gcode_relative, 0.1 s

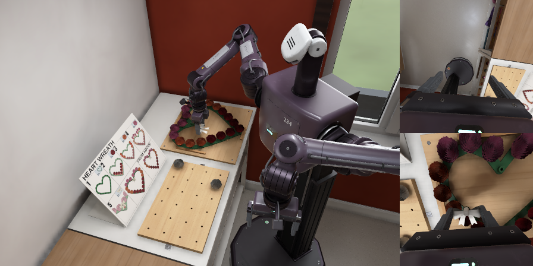R 173 -508 88, 0 0 -100, -74 -67 0, 62. L 371 256 385, 0 0 -100, 72 -70 0, 110. Base. Camera 768 614 1213, -34 -65 -67, -87 50 -4

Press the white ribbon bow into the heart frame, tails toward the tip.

T1 G91 G1 X-3.7 Y-22.5 Z-0.4 A0.0 B0.0 C0.0 S47.6
T2 G91 G1 X0.3 Y-0.3 Z0.0
